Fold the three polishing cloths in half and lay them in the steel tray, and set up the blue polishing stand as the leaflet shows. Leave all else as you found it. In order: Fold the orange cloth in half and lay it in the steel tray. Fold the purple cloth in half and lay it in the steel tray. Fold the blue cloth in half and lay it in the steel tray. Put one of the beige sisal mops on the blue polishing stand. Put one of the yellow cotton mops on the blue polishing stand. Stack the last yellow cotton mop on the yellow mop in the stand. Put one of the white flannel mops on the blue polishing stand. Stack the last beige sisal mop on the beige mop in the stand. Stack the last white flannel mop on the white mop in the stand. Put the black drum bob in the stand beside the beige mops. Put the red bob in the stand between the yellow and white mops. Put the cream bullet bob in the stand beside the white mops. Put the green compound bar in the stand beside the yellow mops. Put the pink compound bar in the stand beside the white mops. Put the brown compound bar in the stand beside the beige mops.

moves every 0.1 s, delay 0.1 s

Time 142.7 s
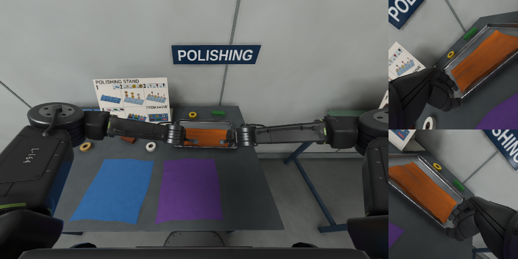C548 R540634344500600500503500600016t513525605i517554605m504553605r489554602l476556592e601555292 L483634345500600500498500400016t513475605i518447605m503447605r489446602l477445592e414561302 E500548

R500499499
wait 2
R496501492t500495500i500505500m500506500r500505500l500505500 L496501491t500505500i500495500m500495500r500495500l500494499
R492504484500499500500t500490500i500511500m500511500r500509500l500511500 L493504482t500511500i500489500m500489500r500491500l500489499
R486507473500498500500t500487500i500513500m500513500r501510500l500513500 L488508471501499499500t500513500i500487500m500487500r501490500l500489500
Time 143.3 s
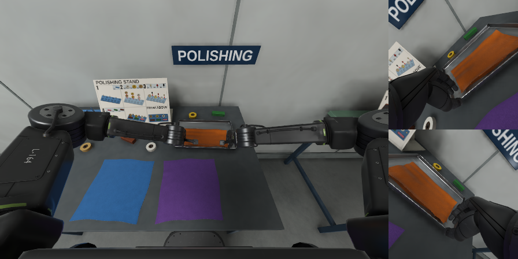C548 R540635343500600500503500600018t513524605i517555605m504554605r489555602l476557592e601555291 L482635344500600500498500400018t513476605i518446605m503446605r489445602l477444592e414561302 E500548

R483509466501498500500r500510500 L484510463501498499500r500490500e483507491
R481511462501498500500e494512505 L482511458l500495500e481508489
R480512461501498500500 L481512457500498500500e483510489
R480512461500498500500r500501500 L482512456500498500500e484510489
